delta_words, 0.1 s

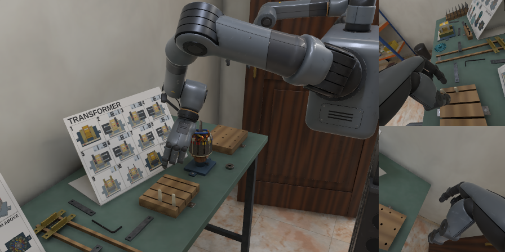R 210 387 1470, 0 100 0, -81 0 59, 50, tips 16 1 124, 28 91 126, 6 44 75, -13 40 66. L -63 544 916, -24 97 9, 15 -6 99, 13, tips 17 -26 123, 25 -67 125, 6 -44 74, -13 -40 67. Base. Camera 704, 0 42 91, 100 0 0

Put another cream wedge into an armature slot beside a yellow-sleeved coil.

R right 0 close 1t500500500i500500500m500500500r500500500 L left 13 down 34 near 21 ccw 10 open 1t500500500i500500500m500500500r500500500 B500500500
